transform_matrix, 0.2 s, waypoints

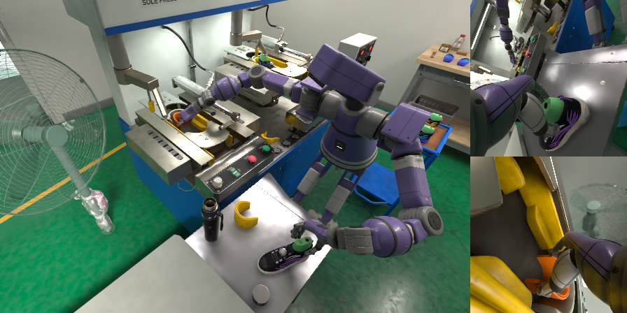R 389 -773 61, 1 -60 -80, 100 1 0, 45, tips 14 6 125, 15 87 126, 7 45 63, -10 43 56. L 541 143 86, 38 -19 -91, 46 89 0, 50, tips 15 -14 124, 21 -79 125, 3 -79 125, -12 -80 122. Camera 1021 241 887, -53 -50 -68, -71 71 3
right matrix: -0.003 1.000 0.005 0.389 0.800 0.006 -0.600 -0.773 -0.600 0.002 -0.800 0.061; gripper: 0.045; thumb: 0.014 0.006 0.125; index: 0.015 0.087 0.126; middle: 0.007 0.045 0.063; ring: -0.010 0.043 0.056
left matrix: -0.804 0.461 0.376 0.541 0.419 0.887 -0.193 0.143 -0.423 0.002 -0.906 0.086; gripper: 0.050; thumb: 0.015 -0.014 0.124; index: 0.021 -0.079 0.125; middle: 0.003 -0.079 0.125; ring: -0.012 -0.080 0.122

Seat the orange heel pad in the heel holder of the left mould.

right matrix: -0.003 1.000 0.004 0.389 0.800 0.005 -0.601 -0.774 -0.601 0.001 -0.800 0.061; gripper: 0.051; thumb: 0.013 0.001 0.125; index: 0.015 0.092 0.126; middle: 0.007 0.045 0.065; ring: -0.010 0.042 0.058
left matrix: -0.804 0.461 0.376 0.541 0.419 0.887 -0.193 0.143 -0.422 0.002 -0.906 0.086; middle: 0.003 -0.080 0.125
